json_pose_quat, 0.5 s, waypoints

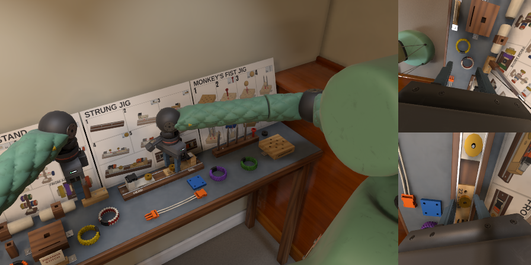R 808 -146 45, 0 0 -100, 98 18 0, 41. L 761 213 203, 0 0 -100, 98 -18 0, 54. Camera 25 376 871, 62 -52 -58, -65 -76 -2
{"right": {"position": [0.808, -0.146, 0.045], "rotation": [0.002, 0.640, 0.769, 0.002], "gripper": 0.041}, "left": {"position": [0.761, 0.213, 0.203], "rotation": [0.001, -0.767, -0.642, 0.002], "gripper": 0.054}}

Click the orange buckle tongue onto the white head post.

{"right": {"position": [0.807, -0.143, 0.083], "rotation": [0.001, 0.643, 0.766, 0.001]}, "left": {"position": [0.761, 0.213, 0.202]}}
